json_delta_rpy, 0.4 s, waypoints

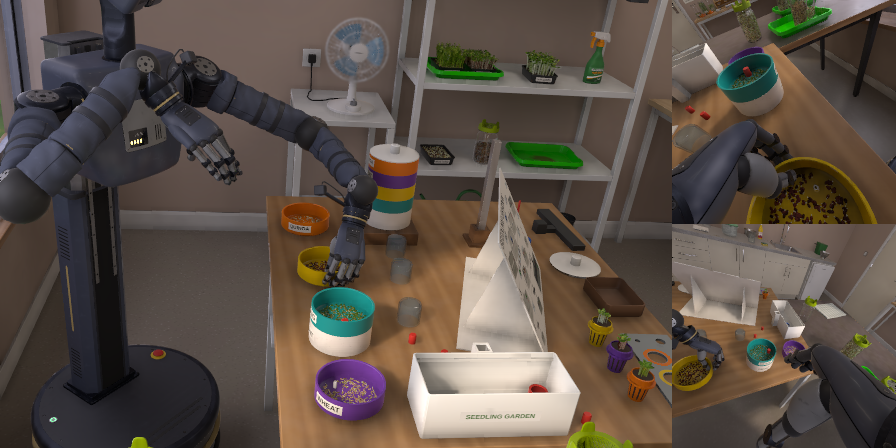R 440 -111 357, 0 34 -94, 100 0 0, 96, tips 15 -12 123, 21 106 124, 4 106 125, -13 107 122, -28 104 102. L 561 154 29, -30 -14 -94, -64 76 9, 8, tips 16 -36 125, 21 -59 125, 4 -60 125, -13 -57 122, -28 -59 109. Base. Camera 1332 -1065 885, -47 76 -44, 82 56 8

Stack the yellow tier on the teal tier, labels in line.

{"right": {"position": {"x": 0.0, "y": -0.1, "z": 0.0}, "index": {"index_x": 0.0, "index_y": -0.1, "index_z": 0.0}}, "left": {"grip": 0.00, "thumb": {"thumb_x": -0.5, "thumb_y": -6.5, "thumb_z": 0.0}, "index": {"index_x": 0.0, "index_y": 6.4, "index_z": 0.1}, "middle": {"middle_x": 0.0, "middle_y": 8.4, "middle_z": 0.1}, "ring": {"ring_x": 0.0, "ring_y": 5.0, "ring_z": 0.0}, "little": {"little_x": 0.1, "little_y": 6.1, "little_z": 0.0}}}
